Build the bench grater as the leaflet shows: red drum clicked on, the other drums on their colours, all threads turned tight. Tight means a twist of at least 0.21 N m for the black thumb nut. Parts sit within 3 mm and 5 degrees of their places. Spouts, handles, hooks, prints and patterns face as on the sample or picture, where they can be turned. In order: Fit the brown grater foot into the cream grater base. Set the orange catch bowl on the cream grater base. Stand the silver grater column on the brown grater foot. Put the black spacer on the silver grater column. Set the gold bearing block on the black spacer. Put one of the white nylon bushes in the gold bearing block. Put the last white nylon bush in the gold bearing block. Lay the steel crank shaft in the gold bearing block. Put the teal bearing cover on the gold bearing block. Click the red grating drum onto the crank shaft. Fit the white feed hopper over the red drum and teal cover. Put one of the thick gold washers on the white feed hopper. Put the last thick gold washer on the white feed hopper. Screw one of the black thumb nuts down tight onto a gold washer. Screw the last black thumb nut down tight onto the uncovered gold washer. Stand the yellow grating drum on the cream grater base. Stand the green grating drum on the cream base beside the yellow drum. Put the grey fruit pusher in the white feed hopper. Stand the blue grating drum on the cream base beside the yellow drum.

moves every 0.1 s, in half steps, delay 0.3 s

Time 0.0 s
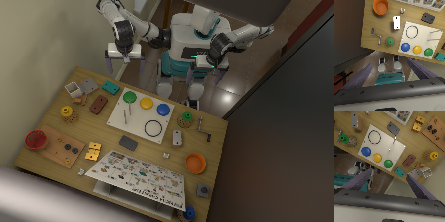C565 R481716395500600500400500497128e457680459 L570712386500600500400500497128e628663431

hold
B499500495
B496500484
B492500469
R498500504 B489500454
L497498503 B486501442
R497500503 B484501435
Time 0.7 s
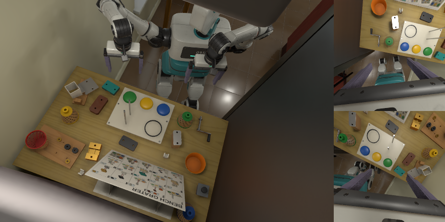C565 R479716399500600500400500500128e457680462 L567712387500600500400500500128e627663431

L499500501 B484501432
B484501433
B485501437
B487501446
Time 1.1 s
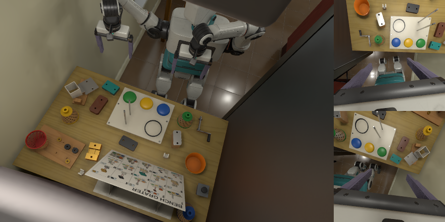C565 R466716425500600500402500518128e456680488 L551712397500600500402500518128e618663429

B490501457
R502500497 B493500472
L502502497 B497500487
R500500496 B505500496
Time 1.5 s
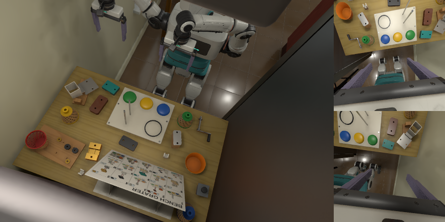C565 R458716453500600499407500536128e460680518 L536712410500600500407500536128e608663428

L502500496 B518500496
B533500492
B545499487
B553499484
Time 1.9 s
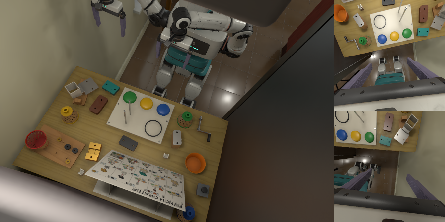C565 R457716457500600499408500539128e463680526 L534712411500600500408500540128e605663428

B558499483
B558499483
B554499484
B547500486
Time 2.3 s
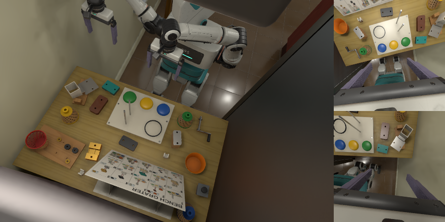C565 R447716443500600500410500543128e456680513 L521712394500600500410500543128e595663410

B536500489
B523500493
B509500498
B500500507
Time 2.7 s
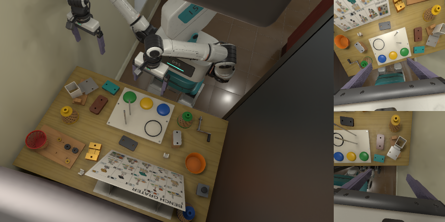C565 R435716428500600500412500547128e448680497 L507712375500600500412500547128e581663387

B498500520
R503500499 B499500533
B500500545
R500500496 L502500496 B501500556
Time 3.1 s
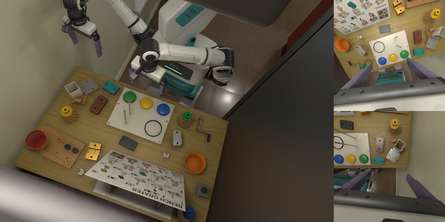C565 R433716424500600500411500547128e445680492 L506712372500600500412500547128e578663382

B501500564
L503500499 B501500569
B500500572
B500499573
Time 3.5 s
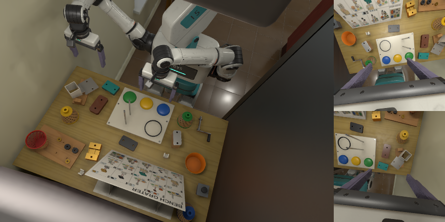C565 R439716405500600500406500533128e441680477 L519712365500600500406500533128e587663385

B500499571
B500500566
B500501558
B500500549
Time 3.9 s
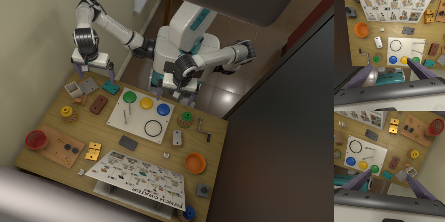C565 R451716380500600500401500511128e437680450 L538712358500600500401500511128e600663393

B500500538
B500500525
R498500501 L497500499 B500500511
R498500504
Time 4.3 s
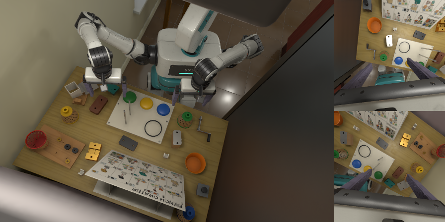C565 R465716363500600500400500494128e439680428 L554712356500600500400500494128e610663402

hold
L498500501
hold
hold
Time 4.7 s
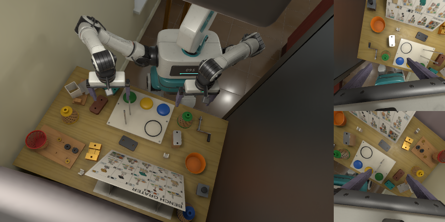C565 R467716360500600500400500491128e440680423 L557712356500600500400500491128e612663404

hold
R497508502499508498500
R493518507499516496500
R487532513498528494500
R480544518497542492500e474532534
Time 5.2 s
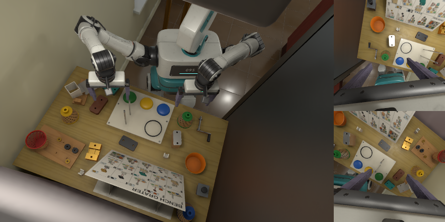C565 R467716360500600500400500491128e440680423 L557712356500600500400500491128e612663404

R475554521498552489500e480526554
R473560525498558487500e478534557
R471562526500560486500e466562546
R470562524503560486500
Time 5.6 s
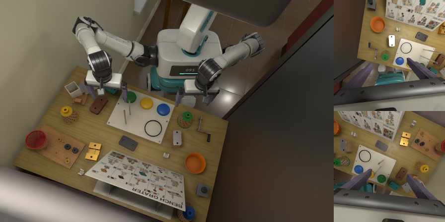C565 R465723363504600498401505512128e435686428 L557712356500600500400500491128e612663404

R472562523505560485500
R473562525505560485500e494536561
R471562526506560484500e511508572
R471562529508560483500
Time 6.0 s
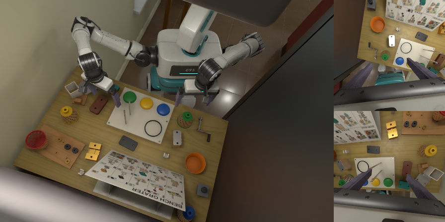C565 R458736368514599494417515555128e429698439 L557712356500600500400500491128e612663404

R471564526509558485500
R473562525511558483500
R473562525511558481500
R471562526511556481500
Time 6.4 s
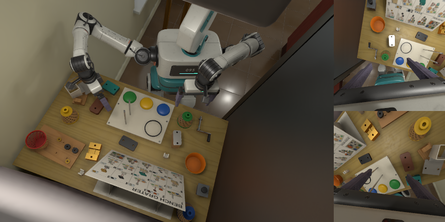C565 R452750374523597489453521586128e430703453 L557712356500600500400500491128e612663404

R471562526514556481500
R473560525514556481500
R474556522512550482500
R476546518512542485500
